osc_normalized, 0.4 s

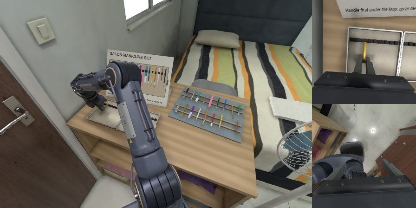R 240 -259 322, 0 0 -100, 0 -100 0, 110. L -60 744 49, 19 18 -97, 71 -71 0, 11. Base. Head 67 44. Camera 1 77 660, 28 66 -70, 92 -39 0

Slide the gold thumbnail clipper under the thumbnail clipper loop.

[0.000, 0.000, 0.000, 0.000, 0.000, 0.000, -1.00, -0.104, 0.061, -0.042, -0.010, -0.004, 0.010, 1.00, 0.000, 0.000, 0.000, 0.000, 0.000]
